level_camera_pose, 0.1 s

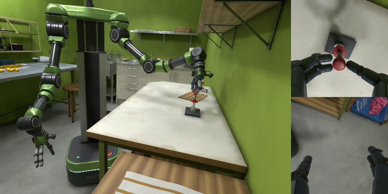R -525 651 785, 27 94 -22, 6 -24 -97, 126, tips 0 -75 146, 12 74 147, -12 74 147. L 323 253 950, 0 100 1, -4 1 -100, 27, tips 0 22 129, 12 -22 131, -12 -21 130. Base. Camera 1236, 2 30 95, 100 -7 0
R369663446527594478506476403126t500500500i500500500m500500500 L581563487500600501496501400027t500500500i500500500m500500500 B500500500

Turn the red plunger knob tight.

L581563487500600501549501413022t500496501i500504500m500503501
